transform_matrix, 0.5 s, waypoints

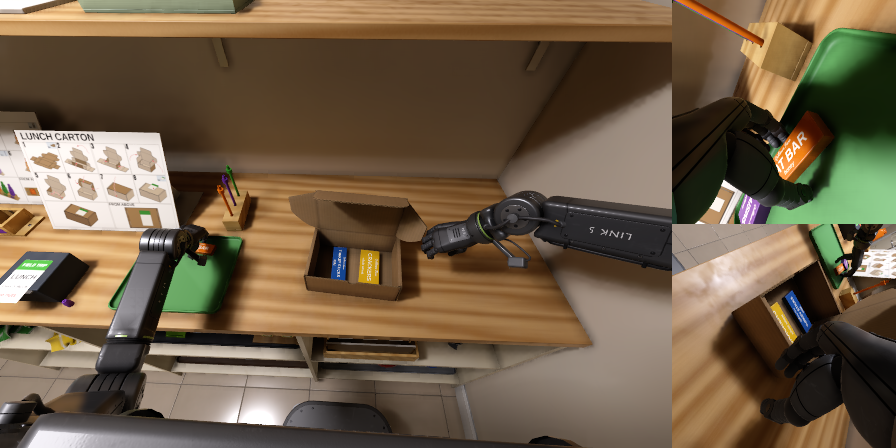R 468 -231 132, 27 -14 -95, -3 99 -15, 32, tips 12 17 104, 18 62 106, 4 62 106, -10 62 102, -23 64 92. L 529 439 17, 5 35 -94, -100 10 -1, 48, tips 12 -8 105, 18 -65 105, 4 -71 105, -10 -71 102, -23 -73 92. Base. Head 3 50. Camera 130 3 632, 64 3 -77, 5 -100 0
right matrix: -0.963 -0.028 0.270 0.468 -0.068 0.988 -0.139 -0.231 -0.262 -0.152 -0.953 0.132; gripper: 0.032; thumb: 0.012 0.017 0.104; index: 0.018 0.062 0.106; middle: 0.004 0.062 0.106; ring: -0.010 0.062 0.102; little: -0.023 0.064 0.092
left matrix: -0.087 -0.995 0.048 0.529 -0.932 0.099 0.349 0.439 -0.352 -0.014 -0.936 0.017; gripper: 0.048; thumb: 0.012 -0.008 0.105; index: 0.018 -0.065 0.105; middle: 0.004 -0.071 0.105; ring: -0.010 -0.071 0.102; little: -0.023 -0.073 0.092
base: 0.000 0.000 0.000
head: 0.053 0.872

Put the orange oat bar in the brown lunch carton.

right matrix: -0.963 -0.028 0.270 0.468 -0.067 0.988 -0.138 -0.230 -0.263 -0.151 -0.953 0.132; thumb: 0.013 0.017 0.105; little: -0.023 0.063 0.092
left matrix: -0.091 -0.995 0.037 0.529 -0.931 0.098 0.350 0.440 -0.352 -0.002 -0.936 0.017; gripper: 0.038; thumb: 0.012 -0.012 0.105; index: 0.018 -0.059 0.106; middle: 0.004 -0.065 0.105; ring: -0.010 -0.066 0.102; little: -0.023 -0.068 0.092
